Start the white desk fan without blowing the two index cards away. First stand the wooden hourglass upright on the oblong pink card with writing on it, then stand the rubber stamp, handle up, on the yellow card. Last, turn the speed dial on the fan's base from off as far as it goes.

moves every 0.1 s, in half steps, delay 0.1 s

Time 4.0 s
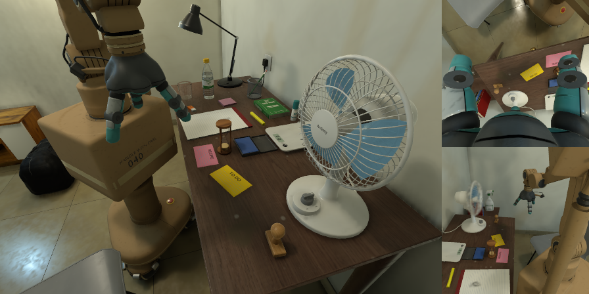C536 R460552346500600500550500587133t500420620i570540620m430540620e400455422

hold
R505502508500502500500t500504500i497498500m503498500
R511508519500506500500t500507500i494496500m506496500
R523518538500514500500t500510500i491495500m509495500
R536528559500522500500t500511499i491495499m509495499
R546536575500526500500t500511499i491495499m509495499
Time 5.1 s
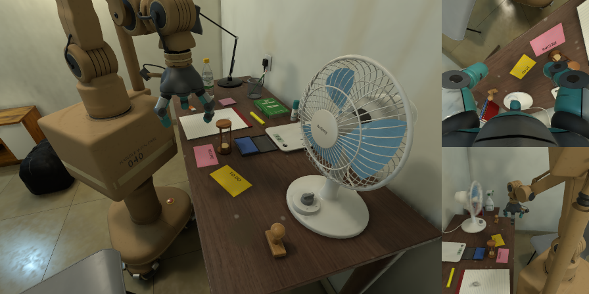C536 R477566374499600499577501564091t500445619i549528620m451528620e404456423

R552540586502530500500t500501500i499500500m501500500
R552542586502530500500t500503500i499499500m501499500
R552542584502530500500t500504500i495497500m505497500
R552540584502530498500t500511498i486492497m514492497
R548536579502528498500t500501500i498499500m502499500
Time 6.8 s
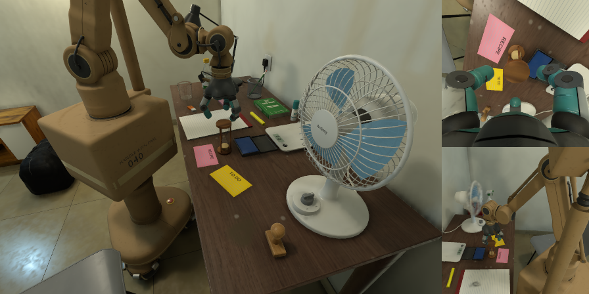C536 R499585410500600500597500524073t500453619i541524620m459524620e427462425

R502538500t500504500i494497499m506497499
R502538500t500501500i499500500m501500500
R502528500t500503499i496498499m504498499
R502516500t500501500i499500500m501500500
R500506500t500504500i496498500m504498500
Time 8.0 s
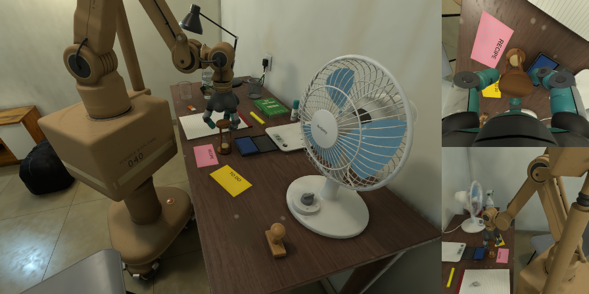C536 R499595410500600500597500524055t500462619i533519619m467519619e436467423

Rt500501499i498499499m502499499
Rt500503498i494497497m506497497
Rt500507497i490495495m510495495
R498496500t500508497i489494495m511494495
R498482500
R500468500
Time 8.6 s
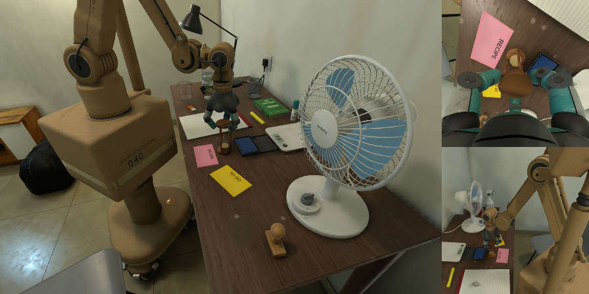C536 R499594410500600500597500524050t500465619i531518619m469518619e435466423

R500466500
R500472500
hold
R498496500
hold
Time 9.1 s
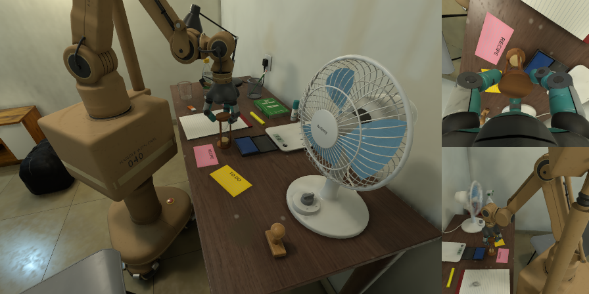C536 R499588410500600500597500524050t500465619i531518619m469518619e430463424

R500498500
R498496500
R486490495
R467486488
R440486480
R424494478
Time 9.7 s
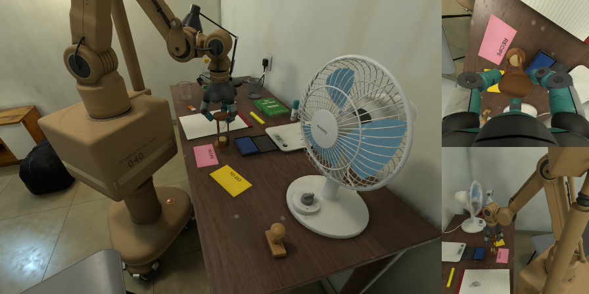C536 R496587409500600500597500524050t500465619i531518619m469518619e427462424

R430516479
R449534484
R473542490
R490536495
R498522498
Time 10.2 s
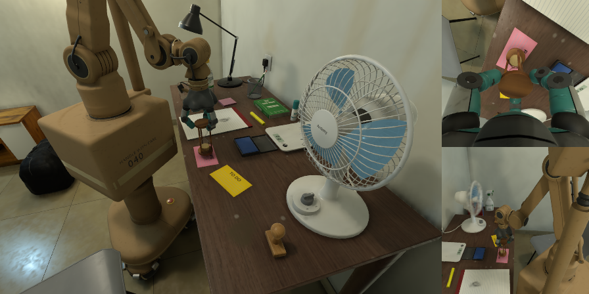C536 R481592404500600500597500524050t500465619i531518619m469518619e424461422

R500508500t500505498i492496497m507496497
Rt500501499i498499499m502499499
Rt500499500i501500500m499500500
R500502500
Rt500499500i501500500
Rt500499500m499500500
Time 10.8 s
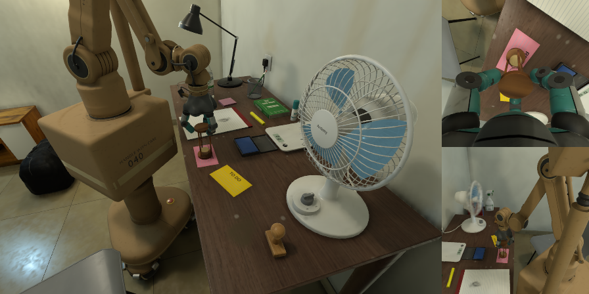C536 R481595404500600500597500524053t500464619i532519619m468519619e427462421

Rt500496500i503502500m497502500
Rt500492500i507504500m493504500
Ri507504500m493504500
Ri505503500m495503500
Ri502501500
hold
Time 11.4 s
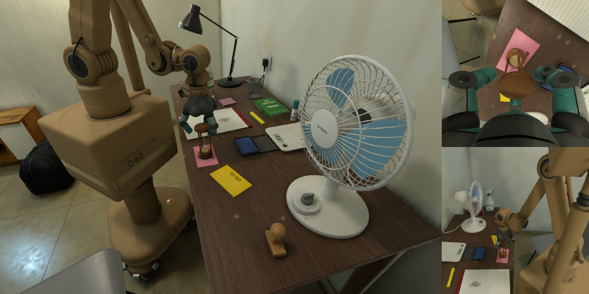C536 R481595404500600500597500524069t500455619i539523619m461523619e428463421

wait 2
R500488500
R500476500t500501500i499499500m501499500
R502460494t500504500i496498500m504498500
R507450483
R519456460t500504500i496498500m504498500
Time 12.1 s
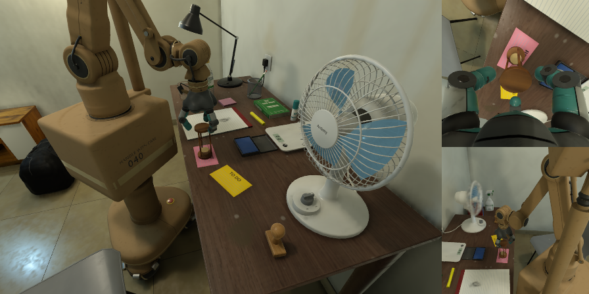C536 R481590403500600500597500524068t500456619i538522619m461522619e422460422

R532470440t500504500i496498500m504498500
R544484419t500504500i496498500m504498500
R549494408t500501500i497499499
R551498402t500504499i494496498m506497498
R551500402t500501500i499499500m501499500
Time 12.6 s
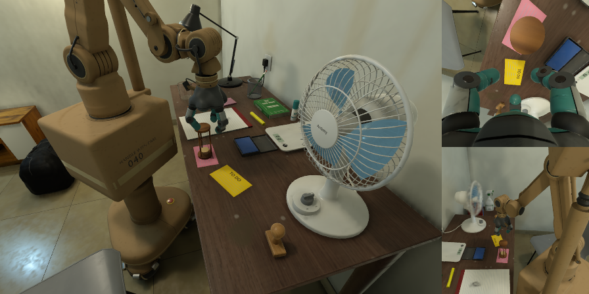C536 R492583384499600500597500524055t500462619i533519619m467519619e425462415

R549500402t500502500i497498500m503498499
R549502402t500499501i502501501m499501501
R551502402t500500501
R551506404
R551514406
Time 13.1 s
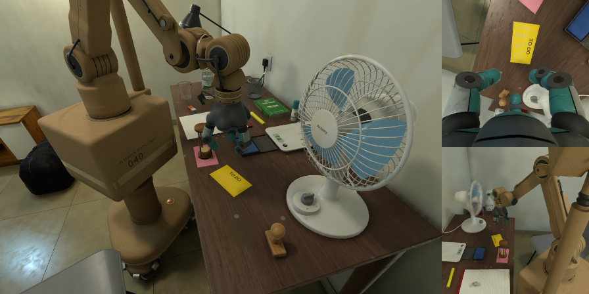C536 R504583360499600500597501524052t500463619i531518619m469518619e433469405

R549524406
R549532408
R548536410500500498500
R548538410
R548538410
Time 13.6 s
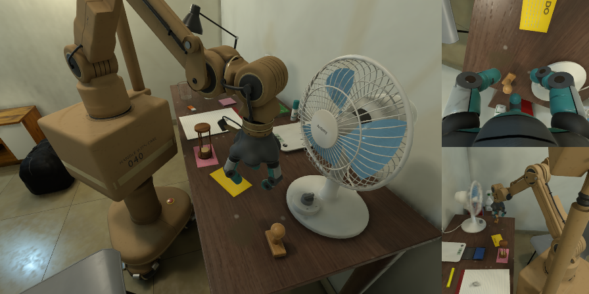C536 R517589335500600500597500524053t500463620i532519619m468518620e445484391

R542536421
R533530437
R521518460
R511508479
R504502494
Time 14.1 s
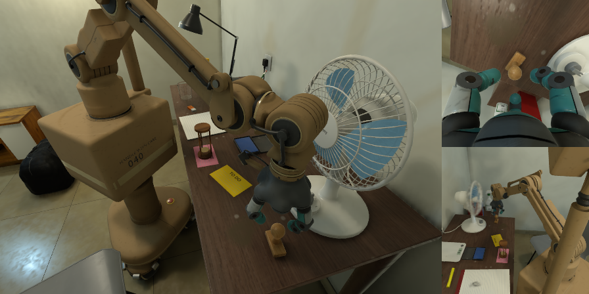C536 R527598317500600501597500524053t500463620i532519619m468518620e452501380

hold
R500500500
R500500500
R500502500t500502500i499499500m501499500
R500510502t500506500i496498500m504498500
R500522500
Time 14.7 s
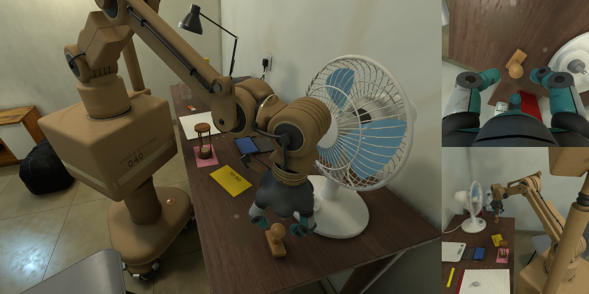C536 R528598316500600500597500524053t500463620i532519619m468518620e453503379

R500540500i496498500m504498500
R500552500t500502499i498499499m502499499
R502556500t500505498i495497498m506497498
R502552500t500502500i498499500m502499500
R500536500t500504501i496498501m503498501
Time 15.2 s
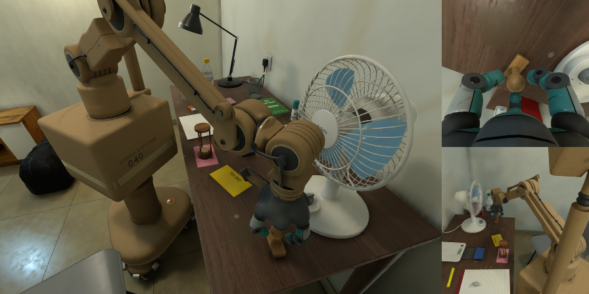C536 R528609316500600500597500524042t500470619i528516619m473516619e455509378

R498520500t500503501i498499501m503499501
Rt500505500i497498500m504498500
Ri496498500m505497500
Rt500504500i496498500m505497500
Rt500505500i496498500m505497500
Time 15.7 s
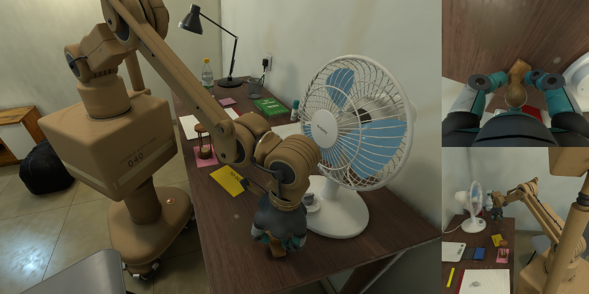C536 R528615316500600500597500524032t500475620i524514619m477513620e456512377

Rt500505500i496497500m506497502
Rt500505500i495497501m506496502
Rt500505500i494497503m507496501
Rt500505500i494496502
Rt500506500i493496500m505497498
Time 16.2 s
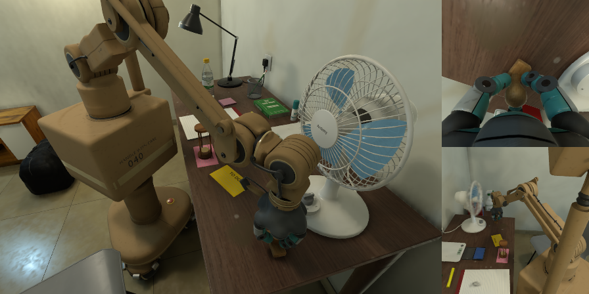C536 R528615316500600500597500524019t500482620i519511622m483510623e456512377

Rt500505500m502499499
Rt500503498i495497497m504498498
Rt500506495i490494494m508495495
Rt500509493i487492491m513492492
hold
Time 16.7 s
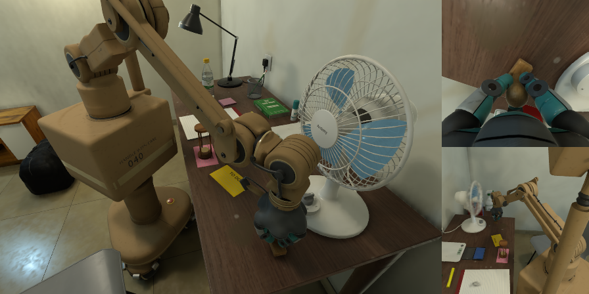C536 R528615316500600500597500524012t500485620i516509623m485508622e456512377

R500496500
R500484500
R500470502
R500466502t500505496i491495495m507496496
R500470500
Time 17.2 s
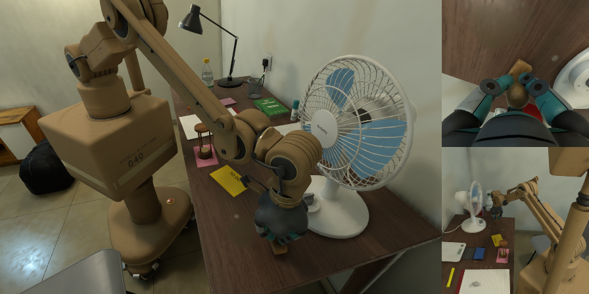C536 R528612316500600500597500524010t500486619i515509622m487508622e456510377

R500482500
hold
hold
hold
R493496513500498500500
R486492529
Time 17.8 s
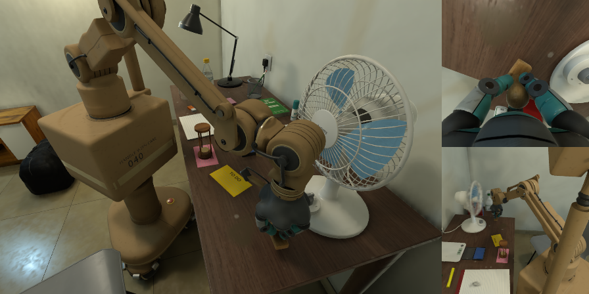C536 R528608316500600500597500524011t500485619i516509623m487508622e455508378

R476488552500496500500
R467486573500494500500
R460486589500492500500
R459490595500490500500t500507495i490494493m509494494
R457494595500490502500t500508495i488493492m510494493
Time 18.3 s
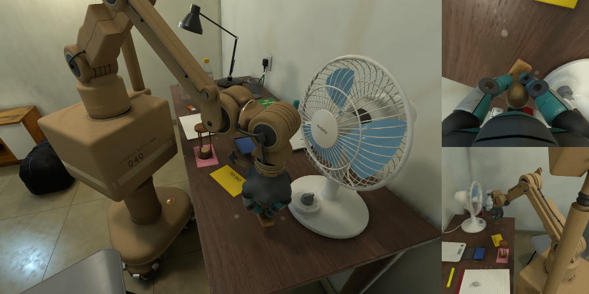C536 R520605334501600500596500529011t500485619i516509623m487508622e451492387

R457498597502492502500m510493493
R457500597502492502500m510493493
R457504595500490500500m510493493
R461510591500490500500m510493493
R464516583502492502500
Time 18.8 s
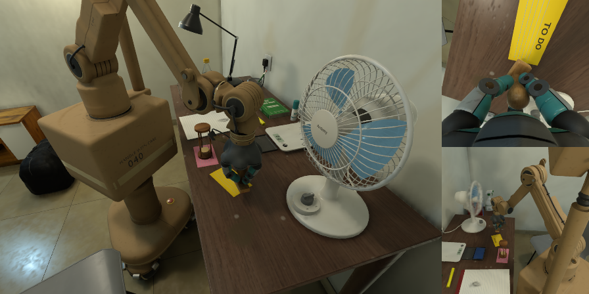C536 R508606359501600499593500537010t500486619i515509622m487508622e447481398

R474526560
R485534539502498500500
R493536519500498500500
R496530506
R500518500
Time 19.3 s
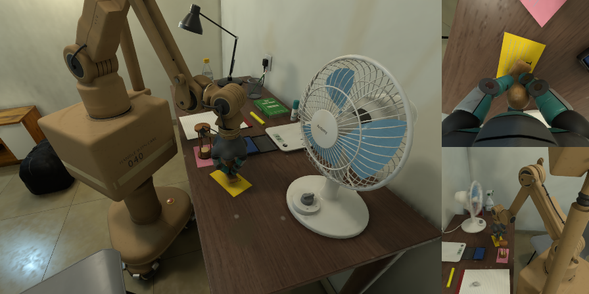C536 R503613371500600500591500540010t500486619i515509622m487508622e449482400

R500506500t500505497i491495495m508495495
Rt500502499i497498498m503498498
R500502500t500499500i500500499m500500499
Ri502501498m498501499
Rt500499500i504502499m498501497
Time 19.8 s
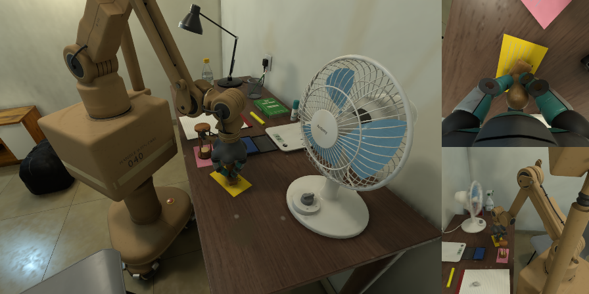C536 R503615371500600500591500541012t500485619i516509622m486508622e451484399

Ri502501497m497502497
Rt500497500i504502498m496502497
Rt500491500i506503499m493504499
Rt500488501i509505500m490506501
Rt500486500i510506500m488507501
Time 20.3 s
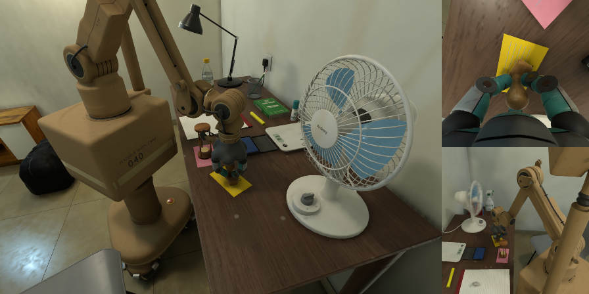C536 R503615371500600500591500541019t500482619i519511619m483510618e451484399

hold
Rt500494500m495503501
Rt500497500
hold
hold
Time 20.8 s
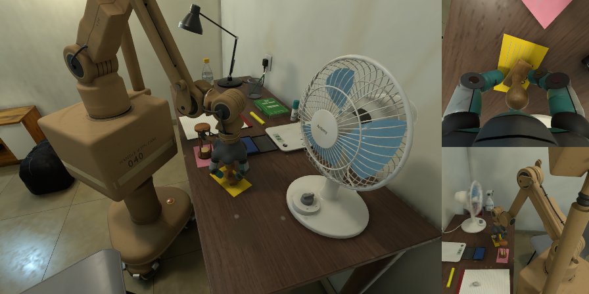C536 R503615371500600500591500541045t500467619i529517619m472516620e451484399

hold
R500488500
R500474500
R498456500
R500440500502500498500t500501500i499499500m502499499
R508436493504502494500t500505500i496498500m505497499
R515440485503502488500t500508500i493496500m508495500
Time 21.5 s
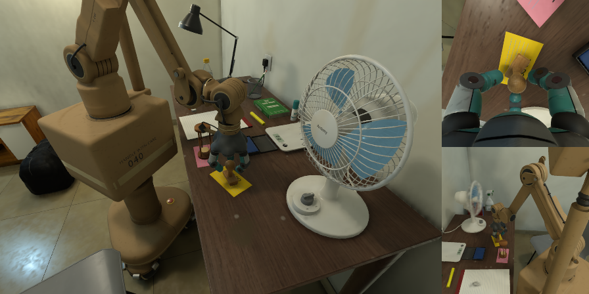C536 R503605371501600501591499541044t500468619i529517619m472516620e444477403

R528452472507502479500t500510500i491495500m510494501
R537462463510504471500t500510500i489494502m510494503
R545472457512506467500t500505500i493496502m505497499
R549480454511506463500t500504500i495497501m505497501
R551488452511506463500t500501500i495497499m504497499
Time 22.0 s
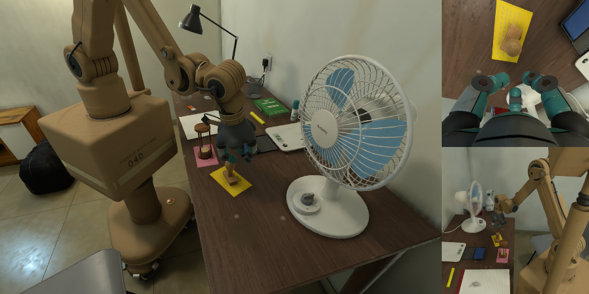C536 R513594362523597508590475536021t500479620i519511622m483510622e438474399

R550494450511506463500t500503498i492496497m507496498
R552500450511506463500t500501500i498499501m502499500
R552502450511506463500
R552502450511506463500
R550504450511506463500
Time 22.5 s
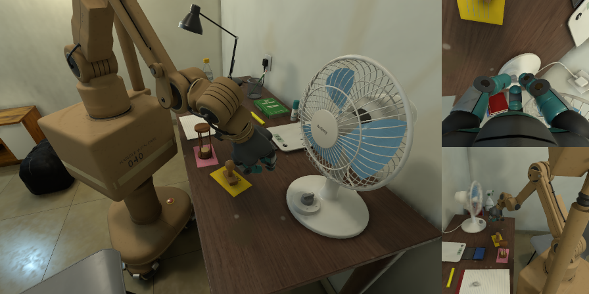C536 R526593350551585515580447528015t500481619i515509622m485509623e440480391

R549512452511506463500
R547518454511506463500
R545524459511504463500
R541528461512504467500
R534526469510504473500
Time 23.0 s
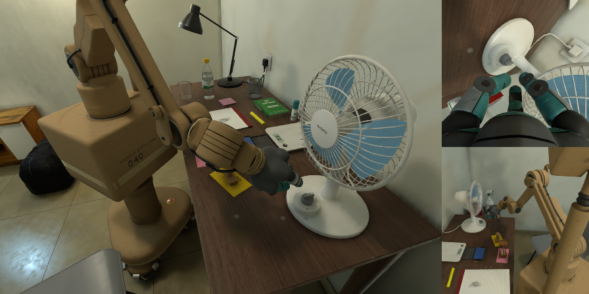C536 R539596338576561520559421517016t500481620i516509623m485509623e445494379

R524518478507504481500
R513510487503502490500
hold
hold
R500498500
